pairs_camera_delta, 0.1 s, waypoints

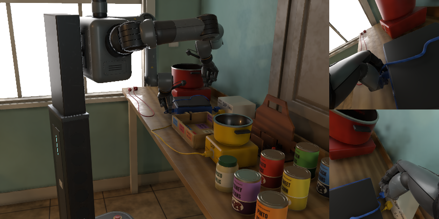R 222 -133 1761, -13 98 17, 67 -4 74, 0, tips 16 44 118, 24 48 123, 6 44 121, -13 40 63. L 29 3 1731, 21 91 35, 31 28 -91, 11, tips 12 -33 122, 25 -61 126, 6 -59 125, -14 -43 56. Base. Camera 574, 1 -95 -31

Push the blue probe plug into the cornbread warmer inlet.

R: position x=+0 y=-1 z=+0 rotation rx=-0.1 ry=+0.2 rz=+0.0 grip=+1 thumb thumb_x=+3 thumb_y=+14 thumb_z=-8 index index_x=-1 index_y=-10 index_z=-5 middle middle_x=+0 middle_y=-5 middle_z=-3 ring ring_x=+0 ring_y=+0 ring_z=-4 | L: position x=+1 y=+0 z=+0 rotation rx=+0.1 ry=+0.6 rz=-0.3 grip=-10 thumb thumb_x=+6 thumb_y=-4 thumb_z=-1 index index_x=+0 index_y=+0 index_z=-3 middle middle_x=+0 middle_y=-2 middle_z=-2 ring ring_x=+0 ring_y=+2 ring_z=+7 | base forward=+0 left=+0 turn_left=+0.0
